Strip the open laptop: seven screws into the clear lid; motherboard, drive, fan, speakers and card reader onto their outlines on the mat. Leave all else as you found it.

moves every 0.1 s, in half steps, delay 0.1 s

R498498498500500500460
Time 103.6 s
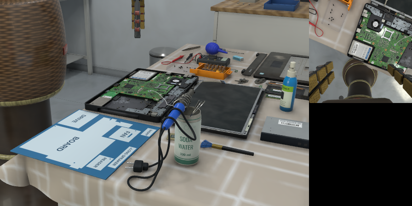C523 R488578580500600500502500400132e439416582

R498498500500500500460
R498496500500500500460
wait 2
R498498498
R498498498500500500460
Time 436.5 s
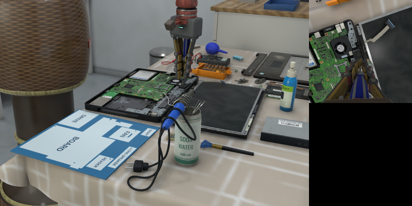C523 R526601544500600500585500447010e475445570

R498494502500380500500
R498496502500380500500
R496496502500388500500
R496496502500428500500
R498496500500470500500
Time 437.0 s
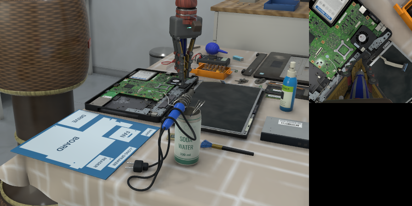C523 R526601544500600499589500545010e475444571

hold
hold
hold
R497484510500528498500
R495476520500560498500
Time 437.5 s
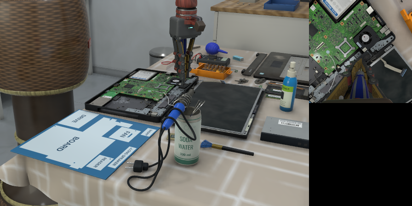C523 R526601544500600499589501546010e475444570

R492478528500588500500
R490490532500602502500
R492496532500610500500
R492498532500612500500
R492498532500612500500
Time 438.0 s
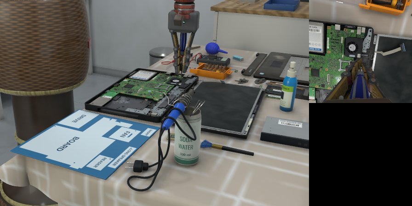C523 R525599552500600499590500457010e474441575

R492496532500612500500
R492496532500612500500
R490496532500612500500
R490496534500612500500
R492496534500612500500
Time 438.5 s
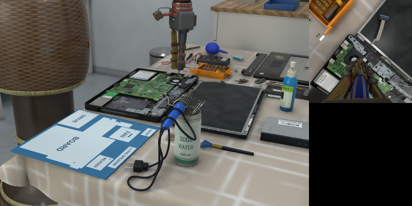C523 R523599559500600500525500403010e474440579

R494496532500612500500
R492496532500612500500
R490496532500612500500
R490498532500612500500
R492498532500612500500
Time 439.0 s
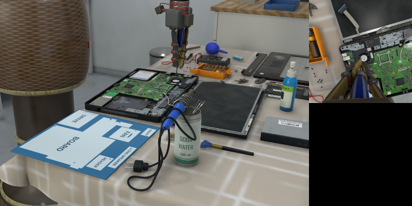C523 R522599567500600500434500425010e474438583

R494496532500614498500
R492494532500614498500
R492496532500610500500
R490498530500602502500
R493502524500590500500
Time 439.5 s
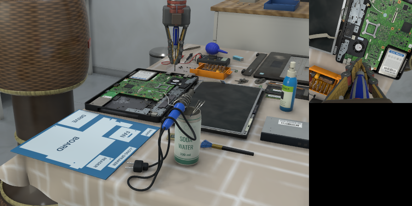C523 R521599575500600500402500521010e474437588

R495512516500560500500
R498522508500530500500
R498518502
hold
R498496500500500498500
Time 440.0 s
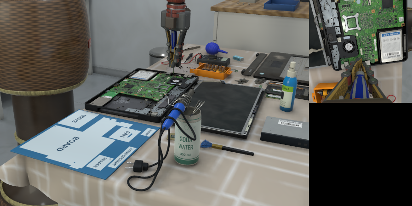C523 R520603577500600500412500548010e476439589

hold
hold
R500498500
R502502500
R500502502
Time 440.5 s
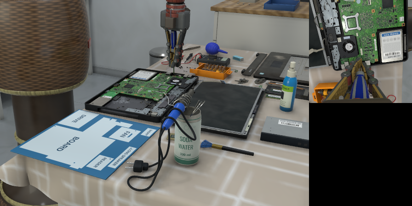C523 R520603577500600500412500548010e475439589

R498502502
hold
R496500500
hold
hold
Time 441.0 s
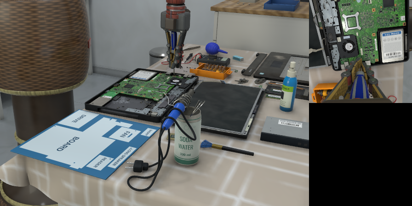C523 R520603577500600500412500548010e476440589

R498500500
hold
R496504500
R494510500498494500500
R494510500498454500500
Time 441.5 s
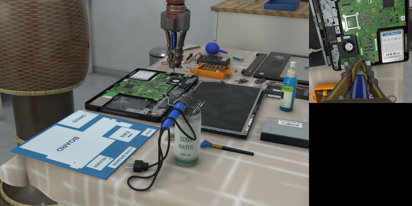C523 R520603577500600500412500548010e476440589

R496510500500418500500
R496510498500432502500
R496510500500470502500
R494510500
hold
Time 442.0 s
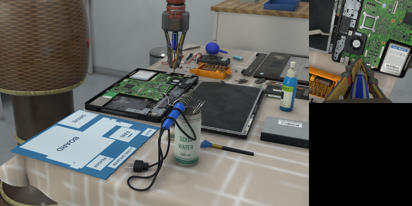C523 R520604577500600500400500509010e476440589

hold
R496506500
R498502500500492500500
R498500500500456500500
R498500500500416500500
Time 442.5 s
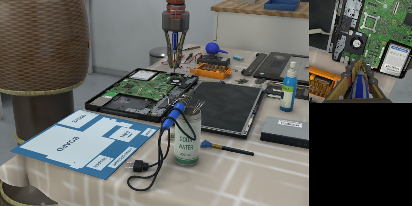C523 R520604577500600500400500504010e476440589

R498500500500392500500
R498500500500388500500
R500500500500386500500
R500500500500386500500
R500500500500386500500
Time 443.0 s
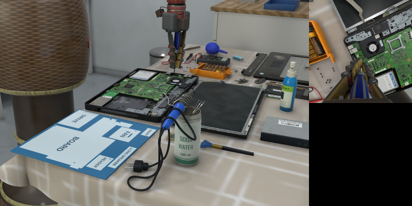C523 R521603577500600500444500417010e476440589

R498500502500388500500
R498500502500386500500
R498500502500386500500
R498500502500386500500
R496500502500388500500
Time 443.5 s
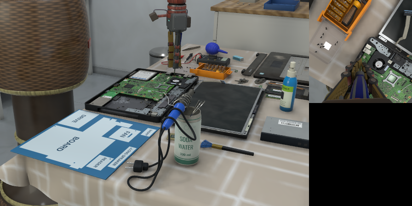C523 R521603578500600500529500404010e476440589

R496500502500386500500
R496500502500386500500
R496500502500386500500
R496500502500388500500
R496500502500388502500
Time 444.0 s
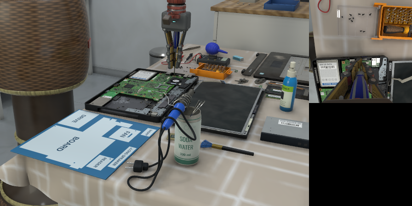C523 R521603578501600500596499471010e476440590

R496500502500386502500
R494500502500386500500
R494500500500394500500
R494500500500430500500
hold
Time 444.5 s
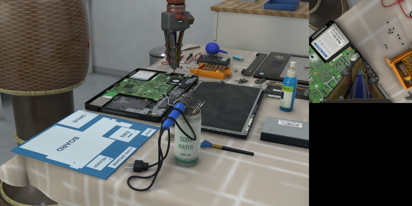C523 R521603578500600499580500560010e476440590

hold
hold
hold
hold
R498496502
